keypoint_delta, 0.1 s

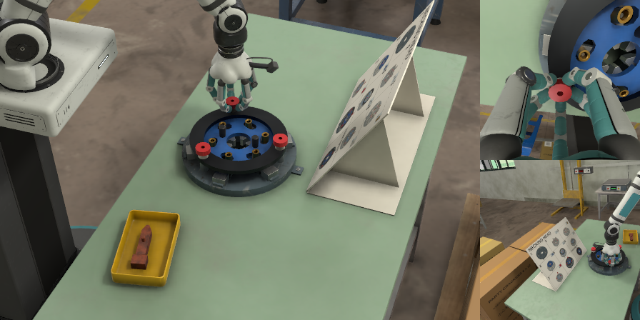R -43 1222 1521, 0 100 0, -91 0 -41, 27, tips 0 -21 145, 20 -8 145, 14 16 145, -12 18 145, -20 -5 145. Base. Camera 2108, -1 68 73, 100 2 0

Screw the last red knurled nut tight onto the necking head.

R500499500486501494513501506t500519489i476512484m480484485r511476484l527499484 B500500500
